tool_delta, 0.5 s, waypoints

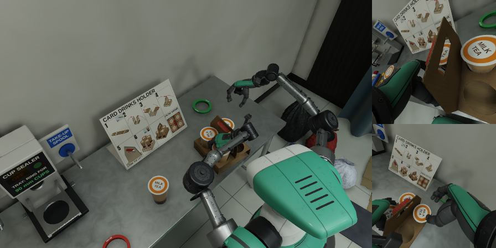R 241 936 940, -20 94 -26, -79 0 62, 44, tips 15 17 125, 24 76 126, 7 76 125, -10 40 66, -22 39 60. L 180 1105 791, 1 100 4, 96 0 -29, 83, tips 14 4 125, 23 -96 125, 6 -93 126, -10 -43 56, -22 -42 51. Base. Camera 1233, 1 76 65, 100 -1 0

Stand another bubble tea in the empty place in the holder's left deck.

R501499500500500500501t500500500i500500500r500500500l500500500 L500501504500500500485t501489502i500508501m500504500r500501500l500500500 B500500500
